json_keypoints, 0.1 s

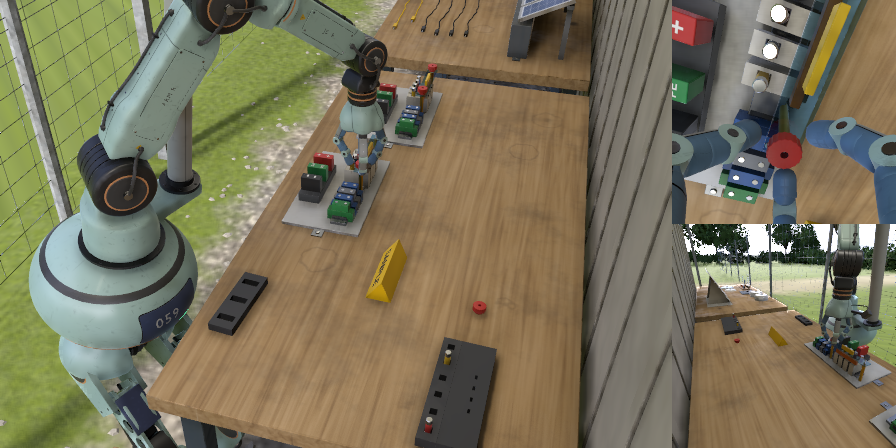R 207 445 94, 1 0 -100, 99 12 1, 37, tips 0 -27 146, 22 13 146, -23 14 146. Base. Camera 929 -682 935, -46 65 -60, 82 57 0
{"arm": {"points": [206.7, 444.1, 213.9, 179.4, 441.2, 93.7, 235.5, 448.2, 94.1], "thumb": [0.0, -26.5, 145.9], "index": [22.1, 13.5, 146.1], "middle": [-22.5, 13.7, 146.2]}, "base": [0.0, 0.0, 0.000]}

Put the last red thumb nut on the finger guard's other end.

{"arm": {"points": [206.9, 443.9, 214.4, 178.0, 441.0, 94.3, 236.9, 448.4, 94.6], "thumb": [0.0, -27.4, 145.9], "index": [23.7, 14.3, 146.1], "middle": [-24.0, 14.4, 146.3]}, "base": [0.2, -0.1, 0.000]}
